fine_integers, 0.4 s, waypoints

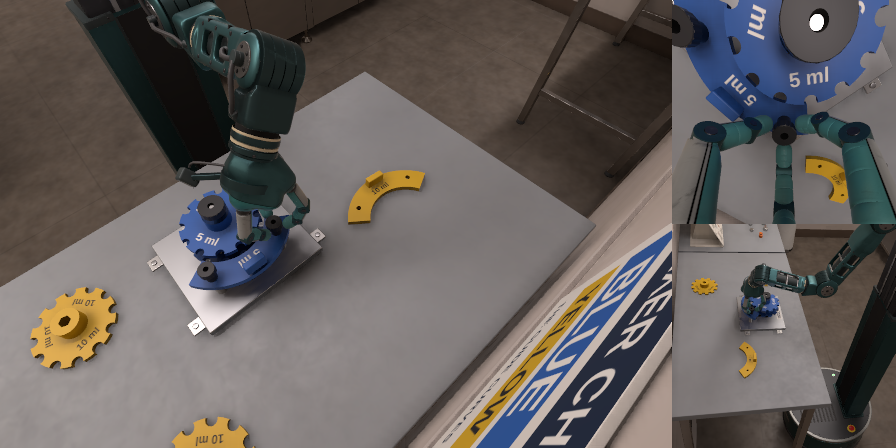R 507 -84 94, -1 1 -100, -35 94 1, 28, tips 0 -23 151, 19 11 151, -20 11 151. Base. Camera 811 -195 575, -42 32 -85, 65 76 -3
50679,-8406,9420,5642,-30855,-152,2847,0,-2252,15068,1944,1123,15062,-1960,1132,15114,0,0,0

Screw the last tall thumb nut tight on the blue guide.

50642,-8455,9417,16951,-26435,-55,2674,0,-1937,15232,2287,1290,15264,-1661,932,15175,5,-1,-3
